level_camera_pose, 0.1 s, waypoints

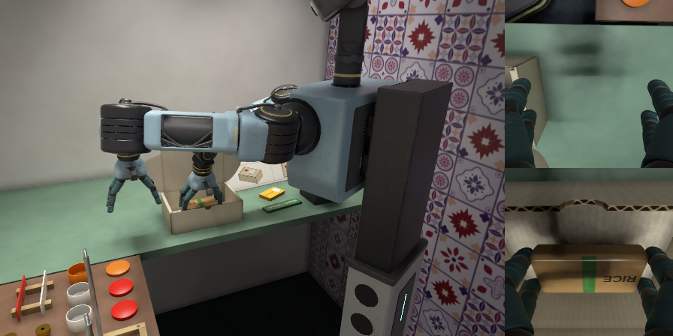R -161 555 1061, -10 97 24, -91 0 -41, 108, tips 19 -61 131, 19 63 131, -19 61 131, -19 -61 131. L -333 482 931, 0 100 1, -91 0 -41, 112, tips 19 66 131, 19 -66 132, -19 -66 131, -19 67 131. Base. Camera 607, 1 37 93, 100 -1 0
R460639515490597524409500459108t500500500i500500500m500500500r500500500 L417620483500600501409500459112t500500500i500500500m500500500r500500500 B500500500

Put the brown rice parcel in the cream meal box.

R460646515489597524408500460093t500513503i500480504m500481504r500517503 L417620483500600500409500458110 B500499500
